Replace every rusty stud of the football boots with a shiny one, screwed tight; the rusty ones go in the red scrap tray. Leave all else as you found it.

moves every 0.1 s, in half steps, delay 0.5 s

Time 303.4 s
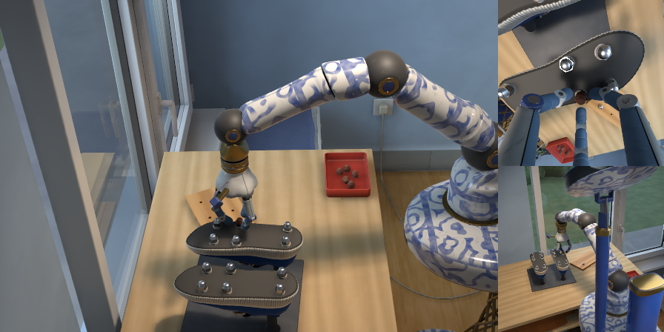C537 R477778566500600500455500589030t500477647i520512646m480512646e555692572

R500502500500612500500t500505500i497498500
R502500499500572500500t500505500i496498500m504498500
R500500500500526500500t500505500i496498500m504498500
Ri496498500
Rt500500499i497498500m504498500
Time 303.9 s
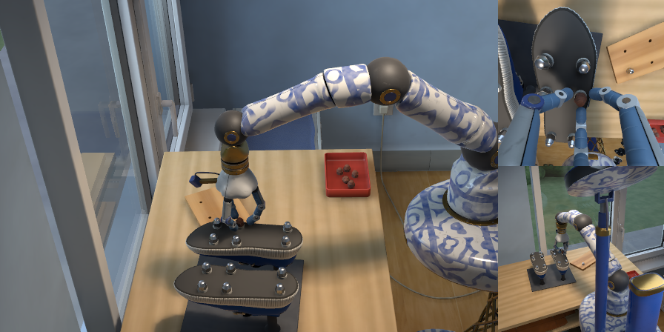C537 R477779566500600500568500573027t500479647i519511646m481511646e555693565

R503500501500492500500t500504498i496497498m504498498
R502500499500450500500t500508496i492495495m508495495
R500500500502406499500t500511495i489493493m511494493
R500498500500384500500t500511495
R501498502500380500500t500512495i488493493m512493494
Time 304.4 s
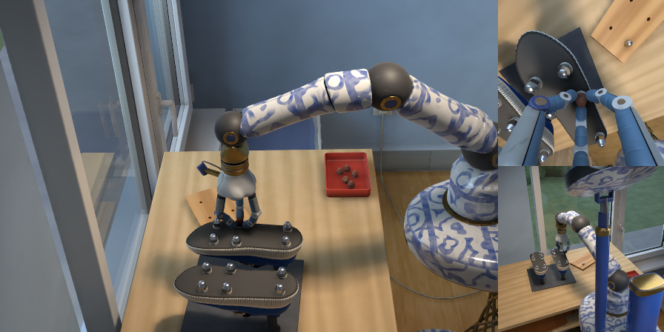C537 R477779566500600500588500547017t500484647i514509647m485509647e555694563

R501498502500378500500t500512494i486492492m513492493
R501498502500380500500t500513493i485492491m514491492
R501498502500380500500
R501498502500380500500
R501498502500380500500
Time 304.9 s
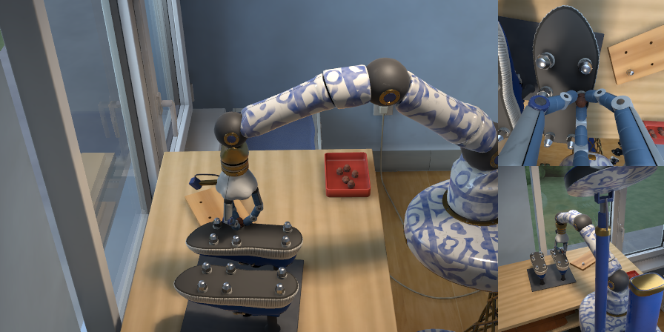C537 R477779565500600500527500596014t500485646i513507645m487508645e555693567

R501498502500378500500
R499498503500378500500
R499498503500380500500
R501498502500378500500
R500498500500378500500
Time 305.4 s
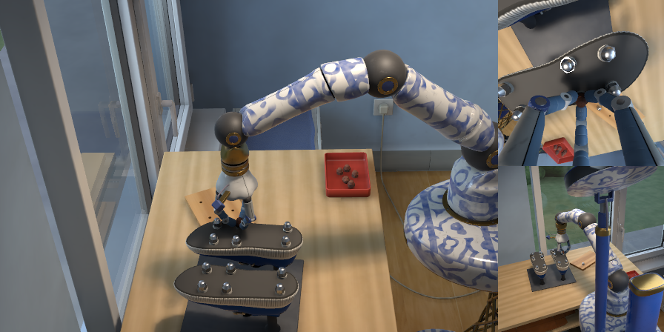C537 R477779565500600500434500575013t500486646i513508645m487508645e554692573

R500498500500380500500
R500498500500380500500
R501498502500378500500t500512494m512490492
R501498502500380500500
R501498502500378500500
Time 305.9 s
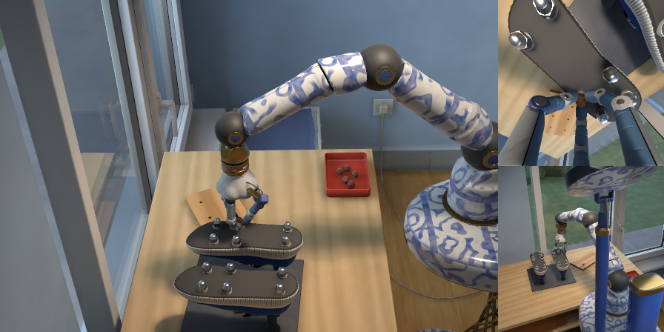C537 R477779566500600500407500462013t500486646i513508645m488508645e553693581

R500498500500380500500t500509496i489493494m510492494
R500498500500380500500t500503499i496497498m504497498
R501498502498378501500t500499500i501500500m500501500
R501498502498378501500i501501500m499501500e494512534
R501498502500396500500t500498500i502501500m499501500
